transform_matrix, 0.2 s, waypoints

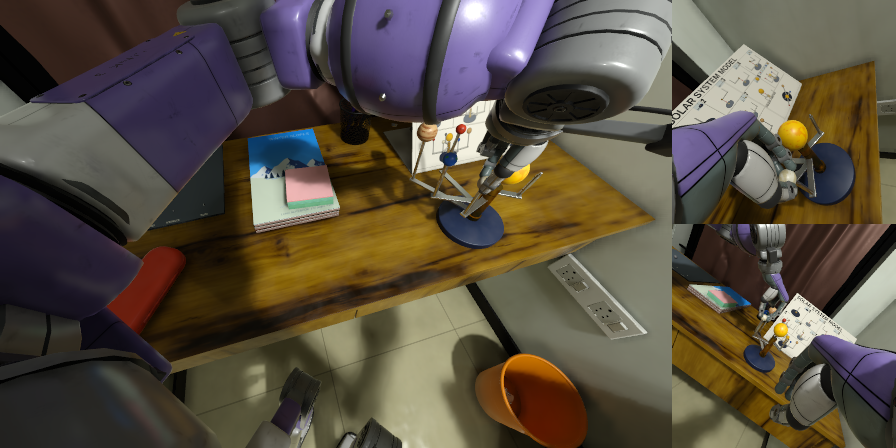R 400 -339 202, 17 20 -97, 62 74 26, 14, tips 15 32 125, 21 61 126, 4 61 126, -12 62 122. L 519 -38 171, 3 -2 -100, -100 5 -3, 13, tips 14 -31 124, 24 -57 126, 6 -61 125, -10 -43 56. Base. Head 30 55. Camera 181 36 418, 50 29 -82, 50 -87 0
right matrix: -0.767 0.620 0.166 0.400 0.642 0.741 0.198 -0.339 -0.001 0.258 -0.966 0.202; gripper: 0.014; thumb: 0.015 0.032 0.125; index: 0.021 0.061 0.126; middle: 0.004 0.061 0.126; ring: -0.012 0.062 0.122
left matrix: -0.053 -0.998 0.032 0.519 -0.998 0.053 -0.021 -0.038 0.019 -0.033 -0.999 0.171; gripper: 0.013; thumb: 0.014 -0.031 0.124; index: 0.024 -0.057 0.126; middle: 0.006 -0.061 0.125; ring: -0.010 -0.043 0.056
base: 0.000 0.000 0.000
head: 0.524 0.959

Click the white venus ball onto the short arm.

right matrix: -0.767 0.620 0.166 0.400 0.642 0.741 0.198 -0.339 0.000 0.258 -0.966 0.202; gripper: 0.015; middle: 0.004 0.061 0.125; ring: -0.012 0.063 0.122
left matrix: -0.054 -0.998 0.028 0.519 -0.998 0.053 -0.018 -0.038 0.017 -0.029 -0.999 0.178; gripper: 0.000; thumb: 0.015 -0.046 0.120; index: 0.023 -0.051 0.124; middle: 0.006 -0.055 0.123
